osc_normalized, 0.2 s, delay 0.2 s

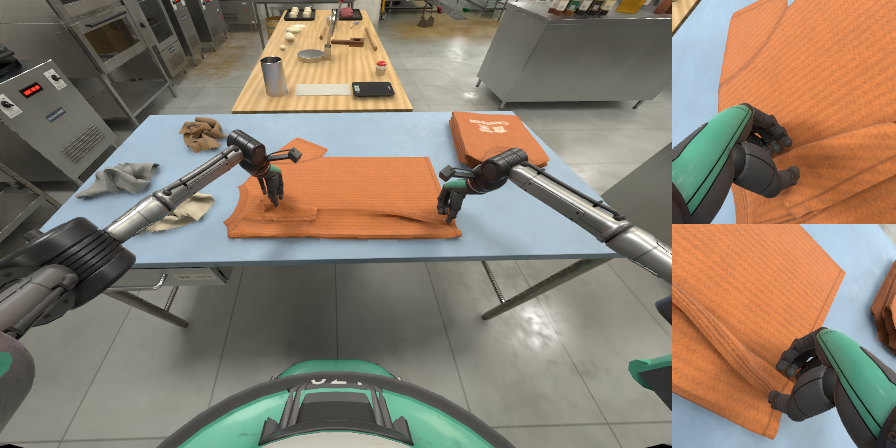R 533 -322 832, -26 0 -96, 96 3 -26, 26, tips 15 26 124, 21 68 125, 4 68 125, -12 68 122, -28 70 109. L 594 181 833, -27 0 -96, -96 -1 27, 26, tips 15 -26 124, 21 -68 125, 4 -68 125, -12 -68 122, -27 -70 109. Base. Head 0 48. Camera 113 0 1336, 61 0 -79, 0 -100 0

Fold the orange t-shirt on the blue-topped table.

[0.087, -0.001, -0.002, 0.000, -0.091, 0.000, 0.27, 0.000, -0.011, 0.000, 0.000, 0.013, 0.000, 0.000, 0.014, 0.000, 0.000, 0.014, 0.000, 0.000, 0.008, 0.000, 0.095, -0.003, -0.006, 0.001, -0.091, 0.000, 0.28, 0.000, 0.009, 0.000, 0.000, -0.009, 0.000, 0.000, -0.007, 0.000, 0.000, -0.008, 0.000, 0.001, -0.008, 0.000, 0.000, 0.000, 0.000, 0.000, 0.000]
